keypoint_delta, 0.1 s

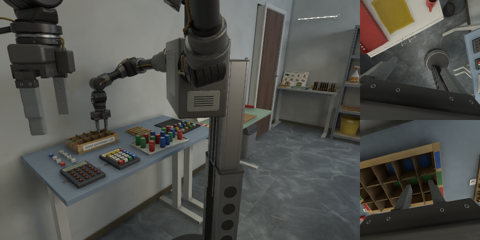R -487 465 1294, 0 100 -1, 65 0 76, 42. L -228 111 375, 0 100 0, -18 0 98, 110. Base. Camera 545, 0 30 96, 100 -1 0

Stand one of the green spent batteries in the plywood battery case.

R503448499500500500500500500 L501500500 B500500500
